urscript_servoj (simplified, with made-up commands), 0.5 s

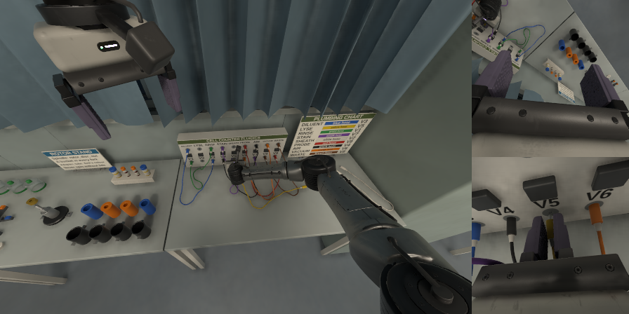R joints 59 46 -87 80 4 -65 -77, 657 -412 66, 71 -51 -49, -58 -82 1, 12. L joints 137 -1 -106 64 139 -98 62, 471 -76 597, 0 0 -100, 0 100 0, 94. Torso joints 377. Base. Camera 220 -51 725, 51 -44 -74, -65 -76 0
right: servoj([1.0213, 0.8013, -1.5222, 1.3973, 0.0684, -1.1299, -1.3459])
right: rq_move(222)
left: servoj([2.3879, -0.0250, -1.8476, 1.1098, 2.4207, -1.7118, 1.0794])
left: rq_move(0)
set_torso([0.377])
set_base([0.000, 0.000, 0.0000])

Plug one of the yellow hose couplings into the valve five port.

right: servoj([1.0388, 0.7828, -1.5133, 1.3167, 0.0769, -1.0698, -1.3651])
right: rq_move(254)
left: servoj([2.3863, -0.0307, -1.8481, 1.0956, 2.4186, -1.7156, 1.0733])
set_base([0.000, 0.000, -0.0001])
